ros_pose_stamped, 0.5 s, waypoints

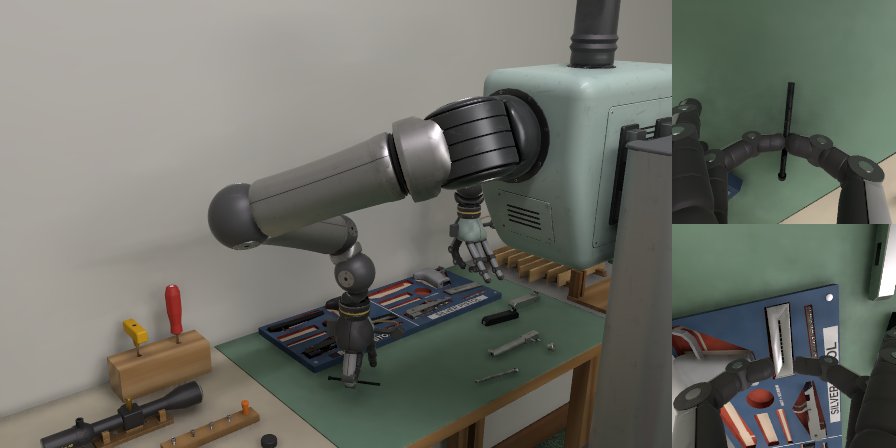R 562 -344 68, -6 2 -100, -99 12 6, 16, tips 0 -18 129, 23 98 133, 0 16 131, -23 101 131. L 378 184 25, 0 0 -100, -63 78 0, 0, tips 0 10 129, 23 -84 143, 0 -6 131, -23 -85 142. Base. Camera -517 913 739, 75 -58 -32, -61 -79 0
right_pose: {position: {x: 0.5615, y: -0.3441, z: 0.0678}, orientation: {x: 0.663, y: -0.748, z: -0.024, w: 0.016}}
right_gripper: {position: 0.0164}
right_thumb: {thumb_x: 0.0000, thumb_y: -0.0182, thumb_z: 0.1288}
right_index: {index_x: 0.0230, index_y: 0.0983, index_z: 0.1329}
right_middle: {middle_x: 0.0000, middle_y: 0.0159, middle_z: 0.1305}
right_ring: {ring_x: -0.0230, ring_y: 0.1012, ring_z: 0.1305}
left_pose: {position: {x: 0.3783, y: 0.1842, z: 0.0247}, orientation: {x: -0.332, y: 0.943, z: 0.000, w: 0.002}}
left_gripper: {position: 0.0000}
left_thumb: {thumb_x: 0.0000, thumb_y: 0.0105, thumb_z: 0.1287}
left_index: {index_x: 0.0230, index_y: -0.0844, index_z: 0.1426}
left_middle: {middle_x: 0.0000, middle_y: -0.0061, middle_z: 0.1305}
left_ring: {ring_x: -0.0230, ring_y: -0.0852, ring_z: 0.1417}
base: {forward: 0.0000, left: 0.0000, turn_left: 0.000}

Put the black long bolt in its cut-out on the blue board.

right_pose: {position: {x: 0.4968, y: -0.2933, z: 0.0677}, orientation: {x: 0.661, y: -0.750, z: -0.024, w: 0.017}}
right_gripper: {position: 0.0165}
right_thumb: {thumb_x: 0.0000, thumb_y: -0.0189, thumb_z: 0.1287}
right_index: {index_x: 0.0230, index_y: 0.1022, index_z: 0.1287}
right_middle: {middle_x: 0.0000, middle_y: 0.0155, middle_z: 0.1301}
right_ring: {ring_x: -0.0230, ring_y: 0.1032, ring_z: 0.1293}
left_pose: {position: {x: 0.3894, y: 0.1821, z: 0.0588}, orientation: {x: -0.283, y: 0.959, z: 0.003, w: -0.002}}
left_thumb: {thumb_x: 0.0000, thumb_y: 0.0066, thumb_z: 0.1265}
left_index: {index_x: 0.0230, index_y: -0.0802, index_z: 0.1447}
left_middle: {middle_x: 0.0000, middle_y: -0.0001, middle_z: 0.1273}
left_ring: {ring_x: -0.0230, ring_y: -0.0777, ring_z: 0.1448}
base: {forward: 0.0000, left: 0.0002, turn_left: 0.001}
